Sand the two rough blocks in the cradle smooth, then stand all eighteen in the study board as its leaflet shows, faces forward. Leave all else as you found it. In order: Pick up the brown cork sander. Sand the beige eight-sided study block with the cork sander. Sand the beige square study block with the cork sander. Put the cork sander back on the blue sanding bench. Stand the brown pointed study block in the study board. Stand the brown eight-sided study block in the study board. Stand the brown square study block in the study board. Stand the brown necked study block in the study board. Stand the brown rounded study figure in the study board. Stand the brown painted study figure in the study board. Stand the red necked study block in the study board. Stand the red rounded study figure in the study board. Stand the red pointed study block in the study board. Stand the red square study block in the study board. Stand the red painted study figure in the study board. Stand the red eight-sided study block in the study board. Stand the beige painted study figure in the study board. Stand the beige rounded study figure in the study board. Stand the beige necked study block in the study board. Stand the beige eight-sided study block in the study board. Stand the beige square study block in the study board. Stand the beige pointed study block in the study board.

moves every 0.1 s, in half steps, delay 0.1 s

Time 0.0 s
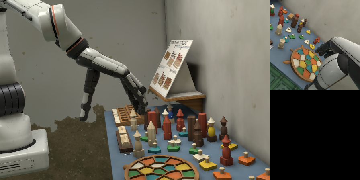C510 R481548469500600500595500530136t521485675i530648677m506649678r482650673l460647646e381454524

hold
Ri499500500m500498500
Ri497500500m500473498r500485502l500497502
Ri494500500m501437479r501441491l502469509
Ri493500499m502422446r502416458l509424494
Rm503443439r503428424l511413455
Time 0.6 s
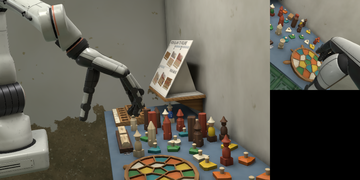C510 R481548469499600500595500530111t521484675i524647677m507586656r483590662l463611655e381454524

Rm502476455r501466433l506444432
Rm501495482r501493464l502483451
Rm500498491r501500491l501500480
Ri499501500m500500494r501501497l501501493
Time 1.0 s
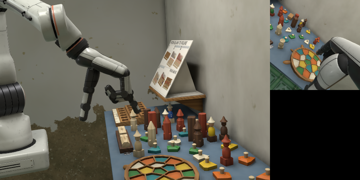C510 R481548469500600500595500530097t521484675i522643678m508562609r486556595l470554590e381454524

R508500515t500506501i499496500
R518500537500498500500t500511501i500490500l500502496
R526498565500496500500t500513501i500488500
R531498590500494500500t500513500i500489500
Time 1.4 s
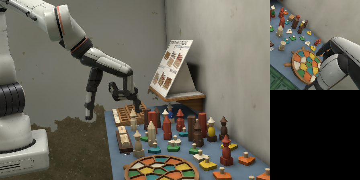C510 R484548477499600501595501531082t522495676i522633678m509562606r486557594l469555585e380454526

R529498602500494498500t500513500i500488500
R526498605500494498500t500513500i500489500
R528498604500494498500t500503500i500499500
R530500604500494498500t500512500i500490500m500500497r500500498l501500498
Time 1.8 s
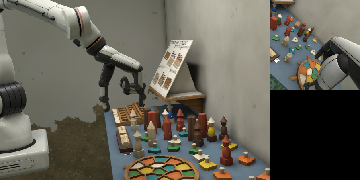C510 R491548499499600499594501535062t522509677i521621678m509562606r486557594l469556584e374454529

R537498601502496498500t500502500i500498500m500500499r500499500l501500500
R543498600502496498500t500504500r500500501
R554498595503494496500l500500501
R561498590503494496500t500501500m500500501
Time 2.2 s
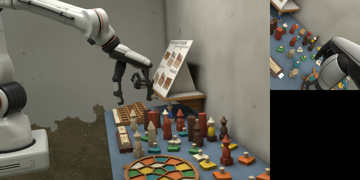C510 R502548524499600499592502539056t522513677i521619678m509562605r486557594l470556585e376454527

R566498585502496498500
R572498582503496496500
R575498576503496496500
R580498573503496496500
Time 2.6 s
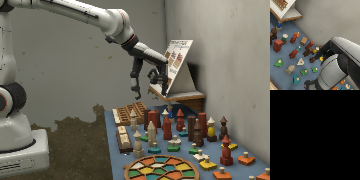C510 R516548539498600499591502542056t522514677i521619678m509562605r486557594l470556585e390454526

R582498571503496496500
R585498568503496496500
R585498566503496496500
R587500566503496496500
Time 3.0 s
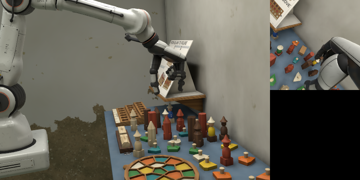C510 R537548556498600499589502545056t522514677i521619678m509562605r486557594l470556585e408458528

R585506566
R585510566503496496500
R581520565
R577530563501498494500
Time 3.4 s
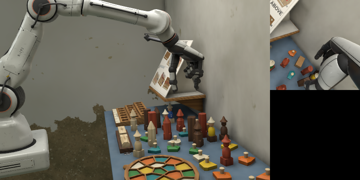C510 R555552571498600499588502548056t522514677i521619678m509562605r486557594l470556585e426468533

R568546559501498494500
R557562549503496496500
R537566534
R518558515
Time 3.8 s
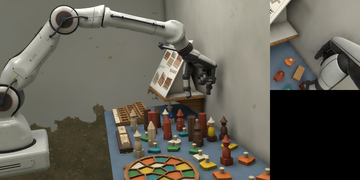C510 R566565581498600499587502550056t522514677i521619678m509562605r486557594l470556585e440479539

R504534503
R500512498
hold
hold
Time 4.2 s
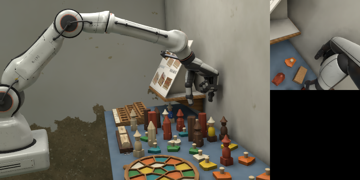C510 R566568581500600500587500549056t522514677i521619678m509562605r486557594l470556585e441480539

hold
hold
hold
R496496497
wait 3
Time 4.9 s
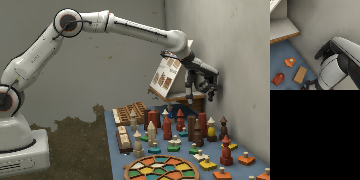C510 R566568581500600500587500549056t522514677i521619678m509562605r486557594l470556585e441480539

R498518500
R498538502
R497554504
R498554502
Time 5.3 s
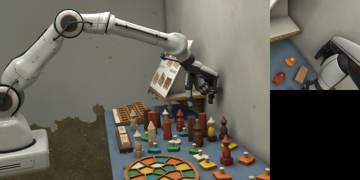C510 R566574581499600500587500549056t522514677i521619678m509562605r486557594l470556585e442481539

R498556500
R498556498
R498558498
R498554498
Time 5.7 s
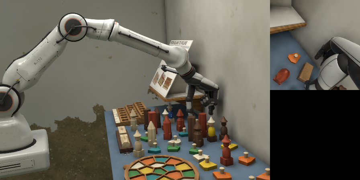C510 R566588582499600500587500549056t522514677i521619678m509562605r486557594l470556585e445485540

R498546498
R498536498
R498518500
R498504500
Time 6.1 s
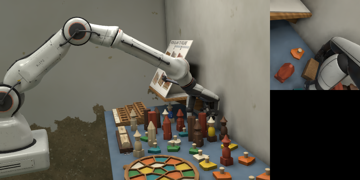C510 R566596581499600500587500549056t522514677i521619678m509562605r486557594l470556585e448488540

hold
hold
Rt500506500i500495500
Rt500511500i500489500
Rt500512500i500488500
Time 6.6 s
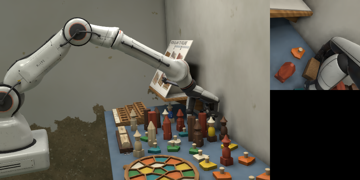C510 R566597582500600500587500549048t522519677i521614678m509562605r486557594l470556585e448488540

Rt500511500i500488500
Rt500503499i501495499r500500499
Rt501517497i502482497m500500496r500500496l501500497
Rt502531494i504469493l501501496
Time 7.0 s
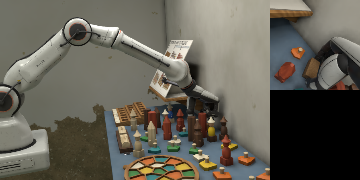C510 R566597582500600500587500549042t522522676i522609678m509562605r486557593l470556584e448488540

Rt502535492i503466492m500500495r500500496
Rt503538492i504463491m500500495r500500496l501501496
Rr500500496
Rm500500496r500501496l501501497
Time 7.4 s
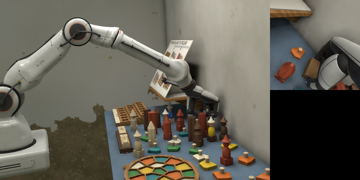C510 R566597582500600500587500549040t522524676i522608678m509562599r486557588l470557579e448488540

Rm501500496r500501496l500501497
hold
R496484499m500500496r500501496l500501497
R494460497m500500496r500501496l500501497
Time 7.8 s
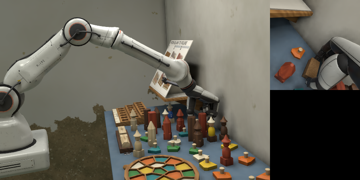C510 R566596582500600500587500549040t522524677i522608678m509562594r486558584l470558575e447487540

R487434494500496500500
R473418490500490500500m500501497r499502498l500501498
R456414483500482500500
R439420476500476502500
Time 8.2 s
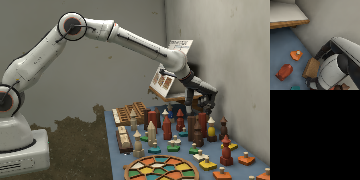C510 R562582580501600500584499554040t522524677i522608678m509563590r486560580l469559573e440478538

R426434470500470502500
R416446467500466502500
R411460464499464504500
R411470464499464504500
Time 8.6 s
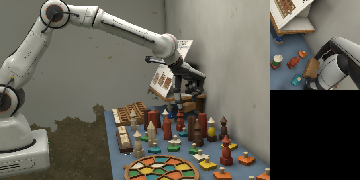C510 R546568574502600500570499572041t522524677i522608678m509563589r486560580l469560572e427468532

R409478464499464504500
R408484465499464506500
R410490466499464506500
R409492463499462506500
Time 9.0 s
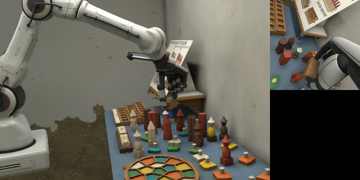C510 R524564565503600499545500589041t522524677i522608678m509563589r486560580l469560572e415461528

R411494464499464506500
R408498465499464506500
R408504465499462504500
R409510463499462504500
